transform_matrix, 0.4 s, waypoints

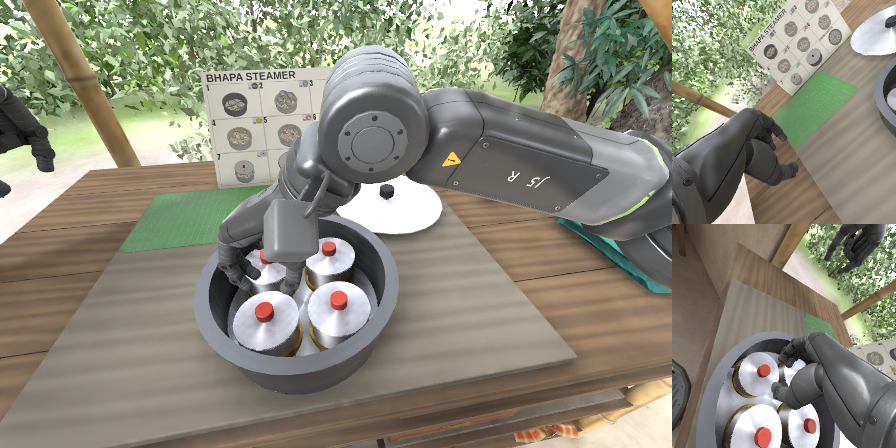R 387 103 132, 0 0 -100, 22 98 0, 33, tips 15 26 123, 23 76 125, 6 73 124, -10 40 64, -22 39 58. L 438 388 244, 0 0 -100, -100 0 0, 23, tips 15 -21 125, 15 -74 125, 6 -43 74, -10 -40 66, -21 -39 59. Base. Camera 189 9 384, 78 6 -63, 6 -100 -1
right matrix: -0.976 0.216 0.003 0.387 0.216 0.976 -0.001 0.103 -0.003 0.000 -1.000 0.132; gripper: 0.033; thumb: 0.015 0.026 0.123; index: 0.023 0.076 0.125; middle: 0.006 0.073 0.124; ring: -0.010 0.040 0.064; little: -0.022 0.039 0.058
left matrix: 0.000 -1.000 0.000 0.438 -1.000 0.000 0.000 0.388 0.000 0.000 -1.000 0.244; gripper: 0.023; thumb: 0.015 -0.021 0.125; index: 0.015 -0.074 0.125; middle: 0.006 -0.043 0.074; ring: -0.010 -0.040 0.066; little: -0.021 -0.039 0.059
base: 0.000 0.000 0.000

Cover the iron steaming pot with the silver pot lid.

right matrix: -0.790 0.614 0.000 0.535 0.614 0.790 0.001 0.027 0.001 0.001 -1.000 0.141; gripper: 0.046; thumb: 0.015 0.016 0.124; index: 0.024 0.077 0.125; middle: 0.006 0.078 0.125; ring: -0.010 0.040 0.067; little: -0.021 0.039 0.060
left matrix: 0.000 -1.000 -0.001 0.438 -1.000 0.000 0.001 0.387 -0.001 0.001 -1.000 0.244; index: 0.015 -0.073 0.125; middle: 0.006 -0.043 0.073; ring: -0.010 -0.040 0.065
